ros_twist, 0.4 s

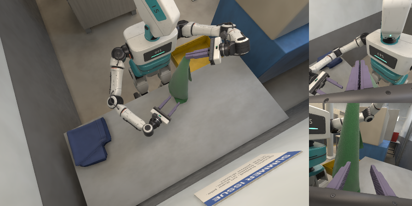R 472 -49 1107, -41 89 -18, 91 42 0, 59. L 355 78 1368, -51 -70 -49, -81 59 -1, 3. Base. Camera 770 -307 2154, -31 13 -94, 44 90 -2

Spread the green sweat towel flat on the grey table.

right_twist: {linear: {x: 0.000, y: 0.000, z: 0.000}, angular: {x: 0.00, y: 0.00, z: 0.00}}
right_gripper: {position: 0.059}
left_twist: {linear: {x: 0.000, y: 0.000, z: 0.000}, angular: {x: 0.00, y: 0.00, z: 0.00}}
left_gripper: {position: 0.000}
cmd_vel: {linear: {x: 0.000, y: 0.000}, angular: {z: 0.000}}
